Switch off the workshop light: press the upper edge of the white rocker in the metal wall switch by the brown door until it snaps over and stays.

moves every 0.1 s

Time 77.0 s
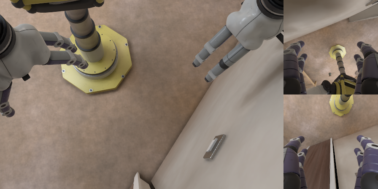C577 R436671299500600500581500558202t529383735i529616735m471616735r471384735e331614346 L575681327500600500419500442202t529617735i529383734m471383734r471617734e599626440

hold
Lt500488505i500507503m500507503r500493503
Lt500441516i500522509m500522509r500478509
Lt500391511i500572516m500572516r500428516
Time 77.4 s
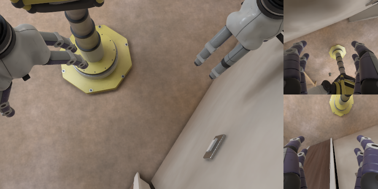C577 R436671299500600500581500558202t529383735i529616735m471616735r471384735e331614346 L575681327500600500419500442156t529579748i529397741m471397741r471603741e599626440

Lt500360483i500587512m500587512r500413512
Lt500382462i500580503m500580503r500420503
Lt500435468i500542498m500542498r500458498
Li500513499m500511499r500489499
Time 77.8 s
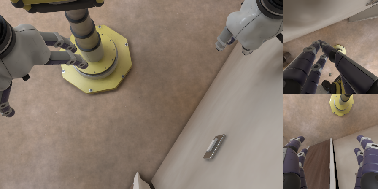C577 R436671299500600500581500558202t529383735i529616735m471616735r471384735e331614346 L575681327500600500419500442000t529470733i529452752m471483749r471517749e599626439

Lt498472480i500527496m500500499r500500499
Lt492489491i500544481m500513486r500487486
Lt480513499i500538457m500508459r500492459
Lt477526501i500533431m500497434r500503434
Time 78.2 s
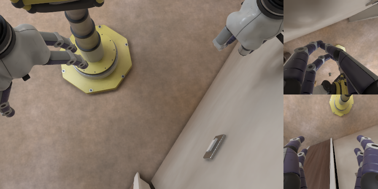C577 R436671299500600500581500558202t529383735i529616735m471616735r471384735e331614346 L575681327500600500419500442000t516473730i529461736m471490725r471510725e599626439

Lt478531502i500524436m500493442r500507442
Li500504461m500495467r500505467
Lt495511500i500493486m500494493r500506493
Lt498504500m500497494r500503494
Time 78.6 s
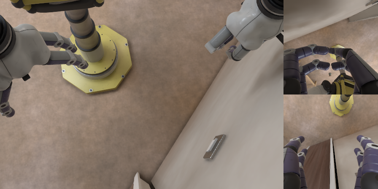C577 R436671299500600500581500558202t529383735i529616735m471616735r471384735e331614346 L575681327500600500419500442000t501502733i529480678m471483679r471517679e599626439

Lt499501500i500500495
L497501496498500499500t500498500
L492503490495500496500t500498500i500501498
L486506483491500493500i500501499
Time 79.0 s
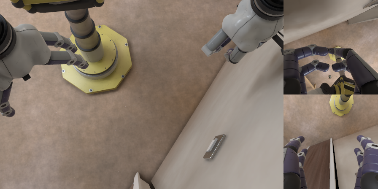C577 R436671300500600500581500558202t529383735i529616735m471616735r471384735e331614346 L573682324504600495419500442000t501500733i529480674m471482673r471518673e598625440

L481508475486500491500t499500501i500501499
L479509471484501490500
L478509470483501489500t500500501i500502499e495495505
L478509471482501490500e504504500
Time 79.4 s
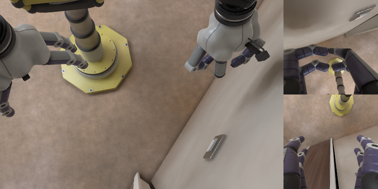C577 R436671299500600500581500558202t529383735i529616735m471616735r471384735e331614346 L565686310520595475419502442000t500500734i529482673m471482673r471518673e593621440

L479510470482501490500e506506496
L481511470482501491500e507507491
L480511468482502491500e505506487
L481511468482502490500e504506482
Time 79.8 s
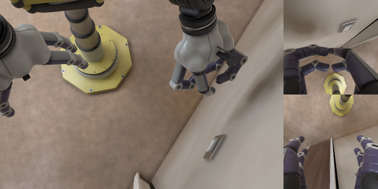C577 R436671300500600500581500558202t529383735i529616735m471616735r471384735e331614346 L557690296535581453419501442000t500500734i529482673m471482673r471518673e594621435

L481512468483502490500e501505478
L482512467483502490500e502508472
L484511466483502490500e505514465
L488512465483502490500e506518460
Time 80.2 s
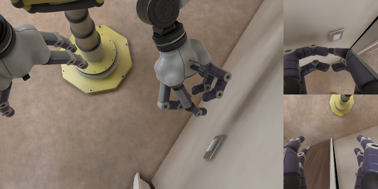C577 R436671299500600500581500558202t529383735i529616735m471616735r471384735e331614346 L551694280546562436418501442000t500500734i529482673m471482673r471518673e593623421

L491512464483502490500e506522456
L495511466484502491500e508525459
L500509471486502492500e505521468
L505506479489502493500e503513481
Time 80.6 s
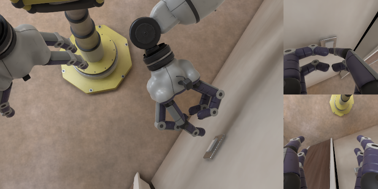C577 R436671299500600500581500558202t529383735i529616735m471616735r471384735e331614346 L550698266552541425418500443000t500500734i529482673m471482673r471518673e594632403

L507502487491502495500
L505501493494501497500
hold
hold
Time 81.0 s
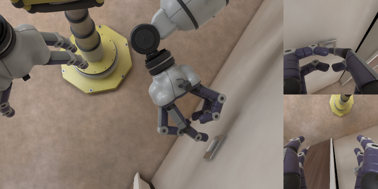C577 R436671299500600500581500558202t529383735i529616735m471616735r471384735e331614346 L552698263553534422417500444000t500500734i529482673m471482673r471518673e594634400

hold
L501500500
L502500499
L503500498
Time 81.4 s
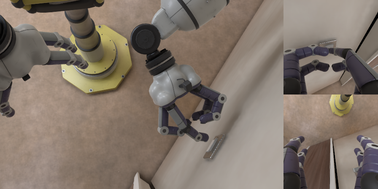C577 R436671299500600500581500558202t529383735i529616735m471616735r471384735e331614346 L553698263553534422417500444000t500500734i529482673m471482673r471518673e595634401

L504500497
L505501496
L505501497
L505501497
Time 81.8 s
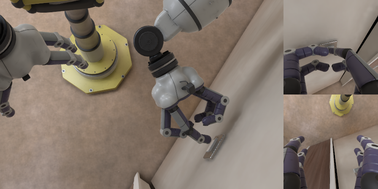C577 R436671299500600500581500558202t529383735i529616735m471616735r471384735e331614346 L555698262553534422417500444000t500500734i529482673m471482673r471518673e595634401

L505500497
L505500497
L504499497
L504499497
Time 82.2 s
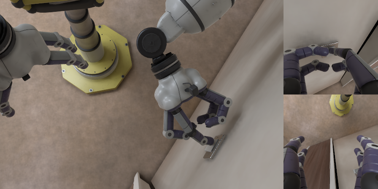C577 R436671299500600500581500558202t529383735i529616735m471616735r471384735e331614346 L557698260553534422417500444000t500500734i529482673m471482673r471518673e596635401

L504500497
L506500496
L500500500
Lt501500501
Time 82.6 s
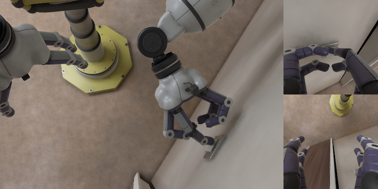C577 R436671299500600500581500558202t529383735i529616735m471616735r471384735e331614346 L557698261553534422417500444000t500500734i529482673m471482673r471518673e597635401

L500501499
hold
hold
hold
L493500505
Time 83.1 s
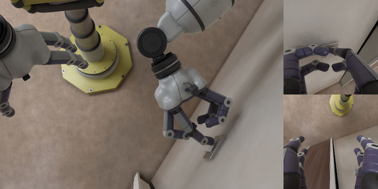C577 R436671300500600500581500558202t529383735i529616735m471616735r471384735e331614346 L557698260553534422417500444000t500500735i529482673m471482673r471518673e596635401

L484500511e495496497
L474496521e499503493
L469493530t499500500e497500494
L468491534e490489499
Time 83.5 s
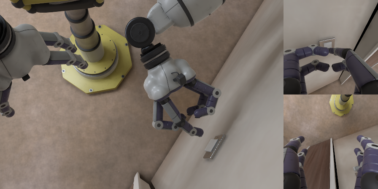C577 R436671299500600500581500558202t529383735i529616735m471616735r471384735e331614346 L547696269552534422417499444000t500500735i529482673m471482673r471518673e595635400

L469490533e485483502
L477492526e486485502
L485495517
L493498508
